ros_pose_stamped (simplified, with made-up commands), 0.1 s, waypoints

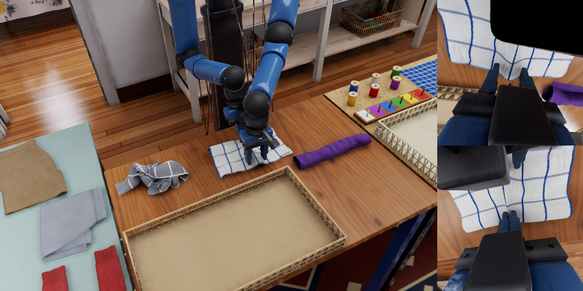R 396 -171 39, 26 0 -97, -4 -100 -2, 6. L 499 -175 34, 0 0 -100, 5 100 0, 46. Base. Camera 1200 -554 872, -67 24 -70, 40 91 -7
right_pose: {position: {x: 0.3963, y: -0.1708, z: 0.0394}, orientation: {x: -0.991, y: 0.023, z: -0.132, w: 0.005}}
right_gripper: {position: 0.0057}
left_pose: {position: {x: 0.4994, y: -0.1750, z: 0.0336}, orientation: {x: 0.025, y: 1.000, z: -0.002, w: 0.001}}
left_gripper: {position: 0.0459}
base: {forward: 0.0000, left: 0.0000, turn_left: 0.000}

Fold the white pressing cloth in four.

right_pose: {position: {x: 0.3966, y: -0.1707, z: 0.0384}, orientation: {x: -0.991, y: 0.023, z: -0.128, w: 0.005}}
right_gripper: {position: 0.0070}
left_pose: {position: {x: 0.5000, y: -0.1758, z: 0.0288}, orientation: {x: 0.024, y: 1.000, z: -0.004, w: 0.002}}
left_gripper: {position: 0.0409}
base: {forward: 0.0000, left: -0.0007, turn_left: -0.001}
